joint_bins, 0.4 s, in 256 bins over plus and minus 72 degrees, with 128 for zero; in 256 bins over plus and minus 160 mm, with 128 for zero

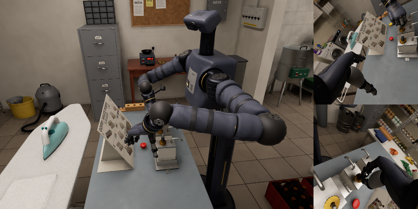R joints 58 26 -74 120 82 -71 -23, 304 41 181, -4 -1 -100, -36 93 1, 8, tips 15 35 124, 24 57 126, 6 58 125, -10 42 56, -22 42 51. L joints 81 93 -73 111 116 -68 -39, 419 381 312, 0 0 -100, -57 82 0, 96, tips 15 12 123, 21 -106 124, 4 -106 125, -13 -107 122, -28 -104 102. Torso joints 781. Base. Camera 465 991 807, -14 -88 -46, -99 16 -2

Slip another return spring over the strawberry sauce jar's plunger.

126 128 127 127 126 129 127 0 129 127 128 128 127 127 128 128 128 128 129 127 128 128 128 128 128 128 128 128 128 128 255 128 128 128 128 128 128 128 128 128 128 128 128 128 128 128 128 128 128 128
